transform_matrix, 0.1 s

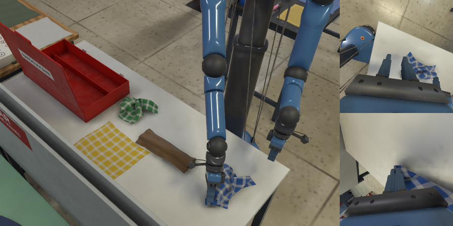R 717 -78 39, 53 4 -85, -84 -15 -53, 2. L 512 147 133, 5 -2 -100, 95 -32 6, 30. Base. Camera 1484 -110 1305, -68 -13 -72, -21 98 3
right matrix: 0.153 -0.836 0.527 0.717 -0.987 -0.155 0.041 -0.078 0.048 -0.526 -0.849 0.039; gripper: 0.002
left matrix: 0.319 0.946 0.051 0.512 0.948 -0.318 -0.024 0.147 -0.006 0.056 -0.998 0.133; gripper: 0.030
base: 0.000 0.000 0.000

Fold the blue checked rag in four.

right matrix: 0.152 -0.835 0.529 0.717 -0.987 -0.151 0.045 -0.078 0.043 -0.530 -0.847 0.038; gripper: 0.001
left matrix: 0.316 0.947 0.051 0.512 0.949 -0.315 -0.025 0.147 -0.008 0.056 -0.998 0.133
